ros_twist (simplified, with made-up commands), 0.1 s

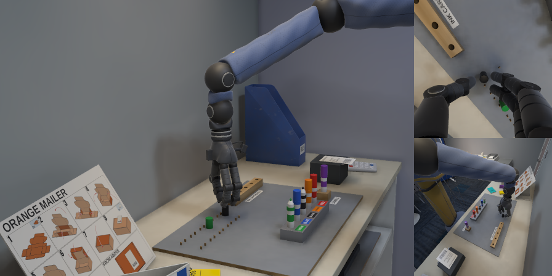R 823 -344 64, -3 5 -100, -58 81 6, 29, tips 0 -26 176, 15 25 178, -15 26 178. Base. Camera 586 1161 603, 18 -96 -23, -98 -18 -3

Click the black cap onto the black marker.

twist: {linear: {x: -0.001, y: 0.006, z: -0.048}, angular: {x: 0.00, y: 0.00, z: 0.00}}
gripper: {position: 0.023}
thumb: {thumb_x: 0.000, thumb_y: 0.020, thumb_z: -0.010}
index: {index_x: 0.000, index_y: 0.000, index_z: 0.000}
middle: {middle_x: 0.000, middle_y: 0.000, middle_z: 0.000}
cmd_vel: {linear: {x: 0.000, y: 0.000}, angular: {z: 0.00}}
